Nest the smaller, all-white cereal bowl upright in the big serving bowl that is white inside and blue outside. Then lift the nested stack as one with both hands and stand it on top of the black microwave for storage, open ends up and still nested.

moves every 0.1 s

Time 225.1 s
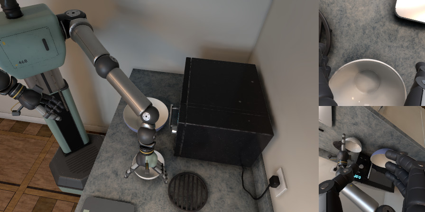C546 R398665392563578503460528587049t500466645i523533646m500533646r477533646e290579360 L491726353499594466400500501126t500590636i523414640m500414640r477414640e445635434

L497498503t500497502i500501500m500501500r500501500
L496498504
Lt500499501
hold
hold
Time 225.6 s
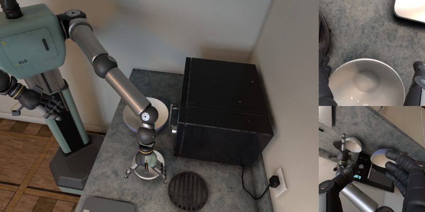C546 R398665392563578503460528587049t500466645i523533646m500533646r477533646e290579360 L490726354499594466400500501126t500587638i523415640m500415640r477415640e444634433

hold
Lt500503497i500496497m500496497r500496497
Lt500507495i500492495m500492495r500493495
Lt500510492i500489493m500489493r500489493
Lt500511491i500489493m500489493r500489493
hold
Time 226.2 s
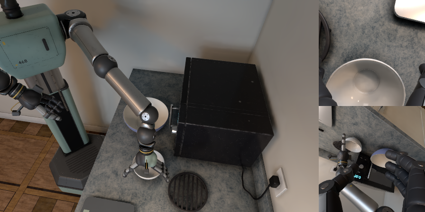C546 R398665392563578503460528587049t500466645i523533646m500533646r477533646e290579360 L490726354499594466400500501126t500596631i523404632m500404632r477404632e444634433

hold
hold
hold
L498499508
L500499517
L502498524
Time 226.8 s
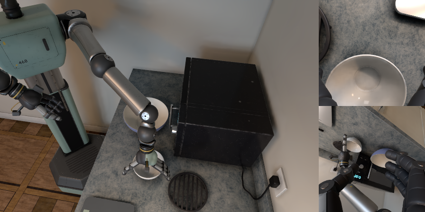C546 R398665392563578503460528587049t500466645i523533646m500533646r477533646e290579360 L491726357499594466400500501126t500599628i523402632m500402632r477403632e441631430

L504498531
L505498532
L504499526
L502500517500500500500
L501500508
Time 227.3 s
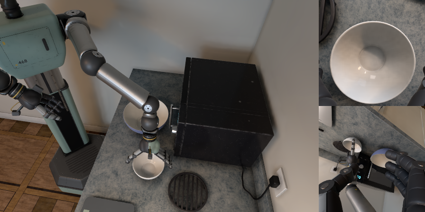C546 R398665392563578503460528587049t500466645i523533646m500533646r477533646e290579360 L493726370499594466400500501126t500600628i523402632m500402632r477403632e434625426

hold
hold
hold
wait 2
L501499501
L501499500
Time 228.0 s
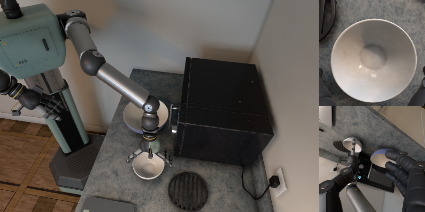C546 R398665392563578503460528587049t500466645i523533646m500533646r477533646e290579360 L493726370499594466400500501126t500600628i523402632m500402632r477403632e434626427

hold
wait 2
Lt500496503i500504502m500504502r500504502
Lt500493506i500508505m500508505r500508505
Lt500490509i500510507m500510507r500510507
Lt500489509i500511508m500511508r500511508
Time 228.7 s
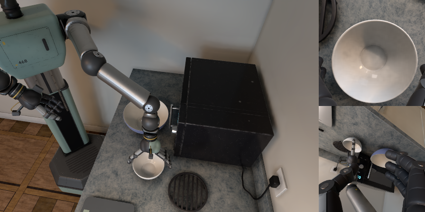C546 R398665392563578503460528587049t500466645i523533646m500533646r477533646e290579360 L494726370499594466400500501126t500595632i523409636m500409636r477409636e435626427

Lt500488508i500511507m500511507r500511507
Lt500487508i500511507m500511507r500512507
Lt500499501i500511506m500511506r500512506
L500500502i500512504m500512504r500511504
Lt500499501i500508502m500502501r500499500
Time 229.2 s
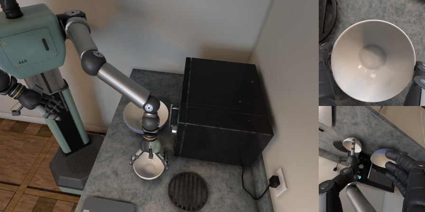C546 R398665392563578503460528587049t500466645i523533646m500533646r477533646e290579360 L494726370499594466400500501126t500587638i523423645m500420644r477423644e435626427

Lt500485507i500502501m500503501r500499500
Lt500472512i500505503m500507503r500504502
Lt500463512i500512504m500515505r500516505
L499496502t500467511i500516505m500517506r500518506
L499488501t500467510i500518505m500520507r500519506
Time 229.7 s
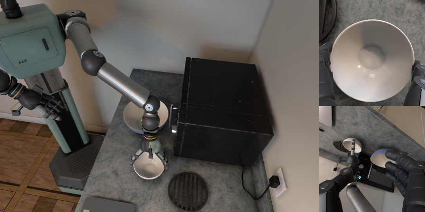C546 R398665392563578503460528587049t500466645i523533646m500533646r477533646e290579360 L494726370499594466400499501126t500583640i523425645m500420643r477424645e435625427

L497474501500501499500i500518506
L493461502500503499500r500517506
R498499502499500499500 L489454506500505500500
R498499502 L487451512500505500500e488470497
R499499502e501498501 L488455522500506500500e488464500
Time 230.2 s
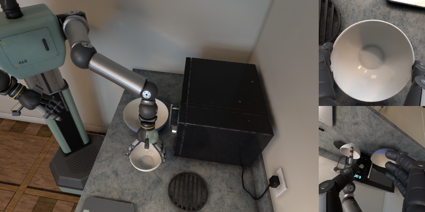C546 R398665392563577503461529587049t500466645i523533646m500533646r477533646e290579360 L490709371498594466400500506126t500583640i523425646m500421644r477424645e427613424

L489462533500506500500e492459504
L492473543500506500500e498461508
L495484549501506501500e504467511
L498493552501506501500e510474513
L500499552500506500500e513482512
